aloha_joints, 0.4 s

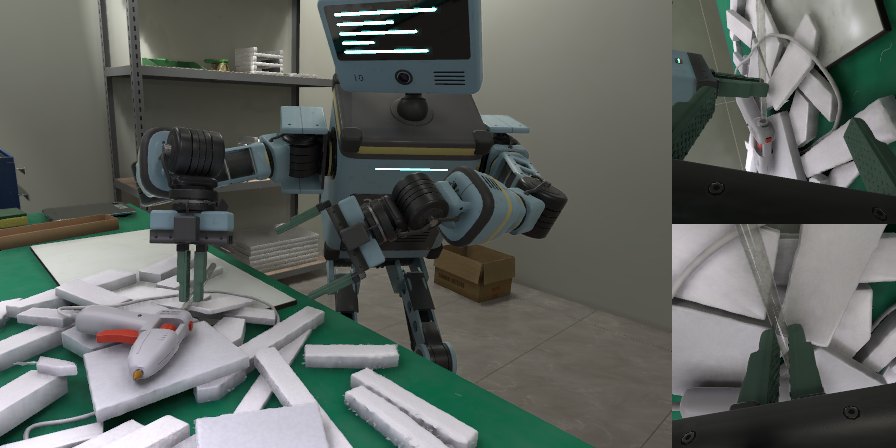R joints 104 66 -53 98 74 -94 32, 576 -439 60, 26 -3 -97, 10 99 0, 9. L joints 114 -8 -75 64 103 -43 41, 547 -278 98, -4 -89 -46, 24 44 -87, 103. Torso joints 234. Camera 1255 -323 337, -96 14 -24, 13 99 3
[1.998, -0.134, -1.307, 1.109, 1.799, -0.756, 0.711, 0.94, 1.823, 1.146, -0.925, 1.707, 1.297, -1.644, 0.564, 0.08, 0.234]

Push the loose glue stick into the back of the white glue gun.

[2.065, -0.030, -1.507, 1.416, 1.432, -0.469, 1.283, 0.31, 1.847, 1.068, -0.943, 1.679, 1.232, -1.683, 0.698, 0.00, 0.236]
